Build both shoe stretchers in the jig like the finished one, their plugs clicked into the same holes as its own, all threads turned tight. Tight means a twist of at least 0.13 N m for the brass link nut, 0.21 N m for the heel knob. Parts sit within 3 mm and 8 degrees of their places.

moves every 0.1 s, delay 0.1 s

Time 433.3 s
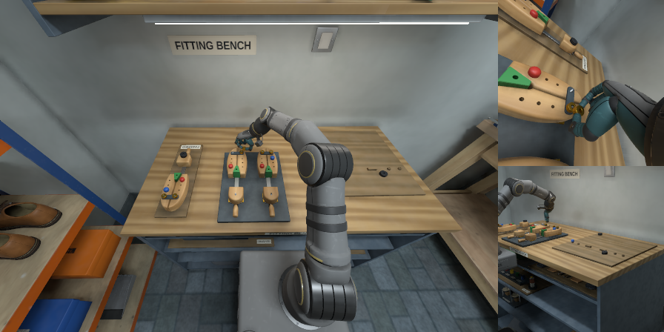C549 R494636392500600500411500545006t514525590i515550592m505538553e541569309 E500549

B500529500
B500520500
B500511500
Rt501504498i500496499
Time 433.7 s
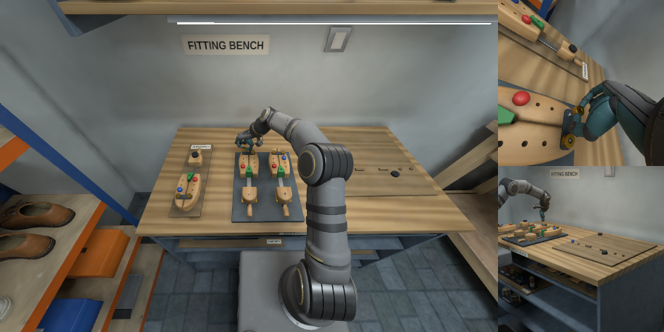C549 R494636392500600500411500545006t514525590i515550592m505538553e539568310 E500549

hold
hold
hold
R501502500
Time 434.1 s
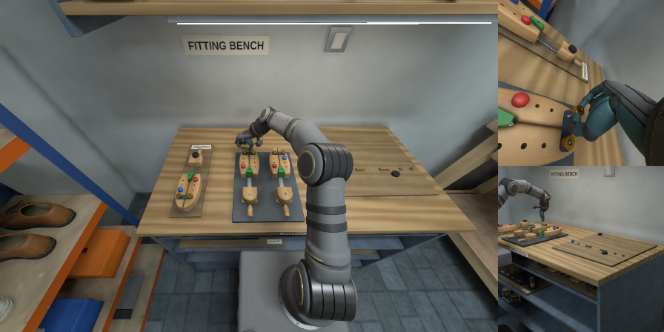C549 R493636392500600500411500545006t515525590i515551592m505538553e538569310 E500549

R502505500
R502507500
R502507500
R501506500
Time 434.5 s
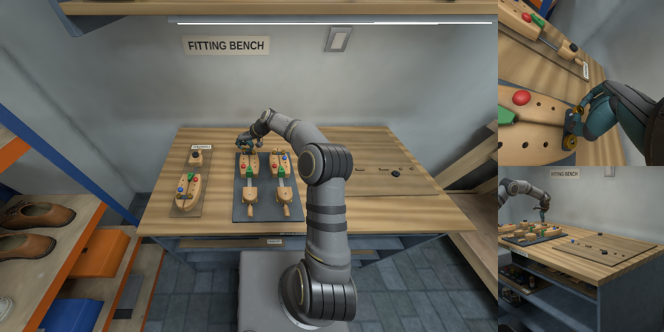C549 R494638392500600500411500545006t515525590i515551592m505538553e538569310 E500549

R501504500
R500503500
R501502500
R501503500
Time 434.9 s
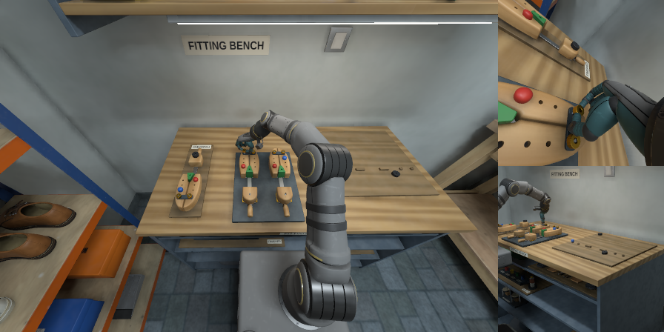C549 R494640392500600500411500545006t515525590i515551592m505538553e539570311 E500549

R500504500
R500503500
hold
hold
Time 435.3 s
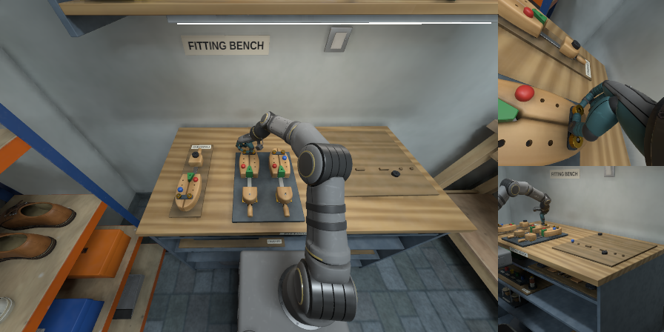C549 R494641392500600500411500545006t515525590i515550592m505538553e539570311 E500549

R500500500500511500500t500505498i501495497
R501500500500524500500
R501501499500542499500
R501501499499553499500
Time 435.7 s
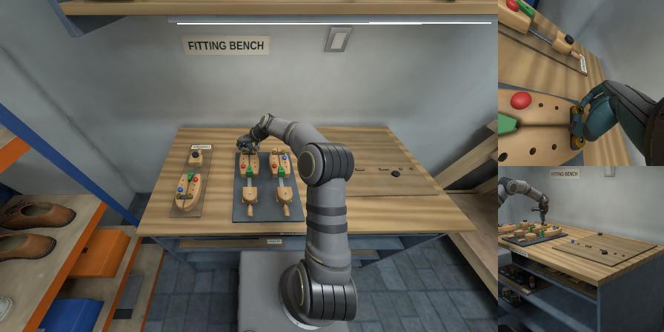C549 R494641392500600500420500560006t515525590i515550592m505538553e538568309 E500549

R502501498500559499500
R502501498500559500500
R501501498501560500500
R501500498501562500500
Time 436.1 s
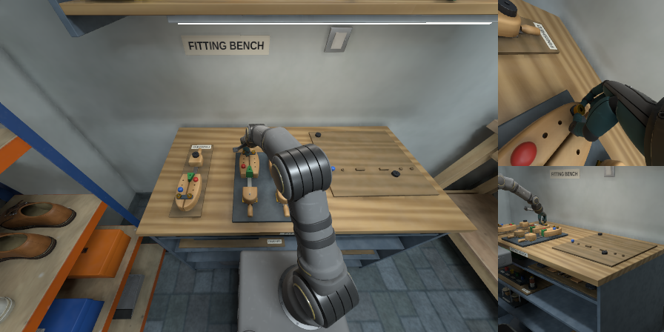C549 R495642391500600498480501598006t514526590i515550591m505538553e522561299 E500549

R501498499501563499500
R500497499502564498500
R500498499501564498500
R499498499501562498500
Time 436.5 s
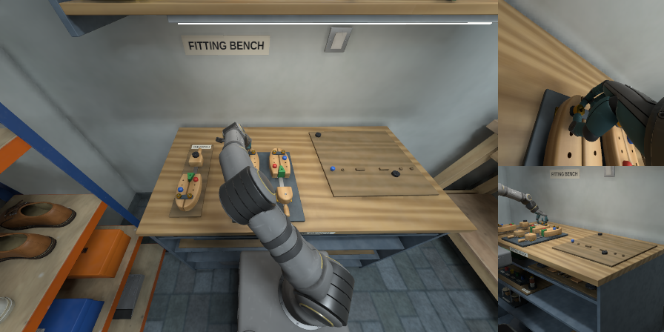C549 R495641391499600499555501583006t514526590i515550592m505538553e499571293 E500549

R499499498501546499500
hold
hold
hold
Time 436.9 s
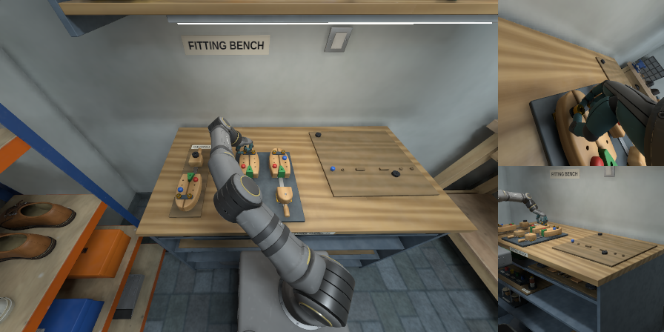C549 R495641390500600500588500547006t514526590i515551592m505538553e493585299 E500549

R500497501500499500500t501503499i501495498
R500495502500494500500t500501499i500498499
R500494503500475500500t500499500i500501500
R501495502500454500500t500499500e505463474
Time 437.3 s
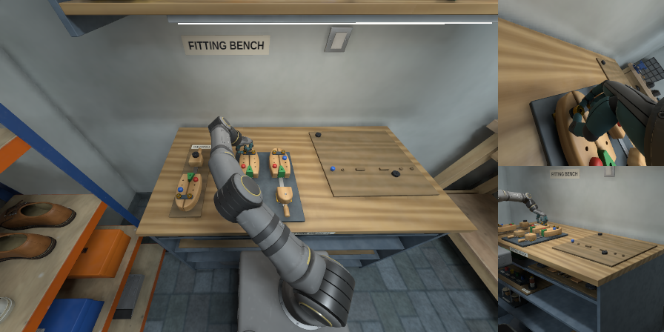C549 R495641391500600500586500551006t514526590i515551592m505538553e493585300 E500549

R502498501500440500500t500498500i500502500
R502500500500436500500t500497500i500502500
R501501500500437500500t499496500i499503500
R500500500500438501500
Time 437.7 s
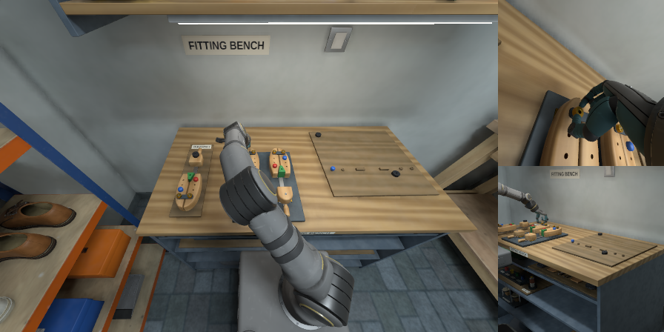C549 R495640391500600499530501595010t514523590i515554592m505538553e499570292 E500549

R500499501500439501500t500499500i500503499m500499504
R500497502500440501500t501501500m500500505
R500496502500439501500m500500505
R499496502500438502500m500500505
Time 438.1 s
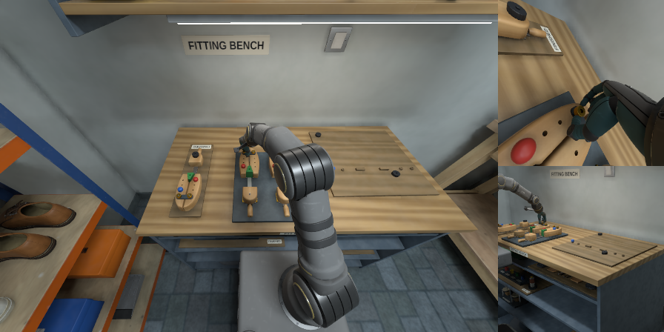C549 R494641391502600499456502590013t514521590i515557592m505537557e523561299 E500549

R500497502501447503500m500499504
R501500501500462503500m500499503
R501502500500479502500
Rm500500501
